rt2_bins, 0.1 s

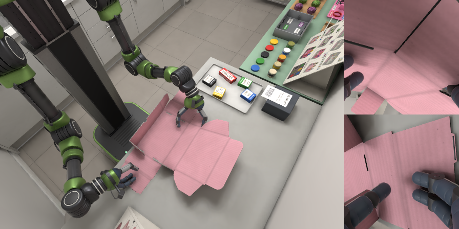R 548 -205 30, 14 60 -79, 3 -80 -60, 26, tips 0 -22 146, 12 21 147, -12 20 146. L 600 126 23, 29 -59 -75, 89 46 -2, 97, tips 0 54 146, 12 -64 145, -12 -55 147. Base. Camera 850 -193 844, -38 33 -87, 76 64 -9

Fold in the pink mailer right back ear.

0 128 128 128 128 128 128 171 128 128 128 128 128 128 128 128 128 127 128 130 129 121 129 95 128 128 128 128 129 128 128 128 128 128 128 128
